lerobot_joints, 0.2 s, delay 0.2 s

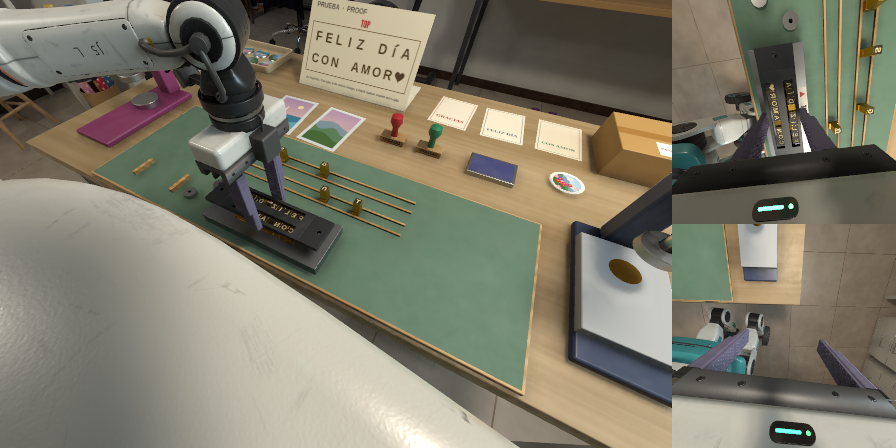R joints 169 70 -124 118 -49 115 -131, 270 -336 1039, 0 0 -100, 0 -100 0, 128. L joints 99 80 -90 134 -82 95 -29, 309 312 825, -1 -1 -100, 99 12 -1, 57. Torso joints 217. Base. Head 35 53. Camera 131 43 1178, 49 35 -80, 58 -82 0
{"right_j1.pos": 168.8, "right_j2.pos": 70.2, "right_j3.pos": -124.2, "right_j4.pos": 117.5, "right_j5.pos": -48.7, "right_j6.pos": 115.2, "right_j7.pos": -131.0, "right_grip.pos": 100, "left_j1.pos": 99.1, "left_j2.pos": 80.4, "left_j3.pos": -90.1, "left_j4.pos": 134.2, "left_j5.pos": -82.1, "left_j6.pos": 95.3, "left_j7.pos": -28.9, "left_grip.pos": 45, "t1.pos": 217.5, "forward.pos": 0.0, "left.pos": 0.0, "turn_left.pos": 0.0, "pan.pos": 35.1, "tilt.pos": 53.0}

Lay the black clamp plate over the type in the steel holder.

{"right_j1.pos": 168.8, "right_j2.pos": 70.2, "right_j3.pos": -124.2, "right_j4.pos": 117.5, "right_j5.pos": -48.7, "right_j6.pos": 115.2, "right_j7.pos": -131.0, "right_grip.pos": 100, "left_j1.pos": 98.7, "left_j2.pos": 80.2, "left_j3.pos": -90.2, "left_j4.pos": 134.0, "left_j5.pos": -82.4, "left_j6.pos": 95.1, "left_j7.pos": -28.9, "left_grip.pos": 37, "t1.pos": 217.5, "forward.pos": -0.1, "left.pos": 0.0, "turn_left.pos": 0.0, "pan.pos": 35.1, "tilt.pos": 53.0}
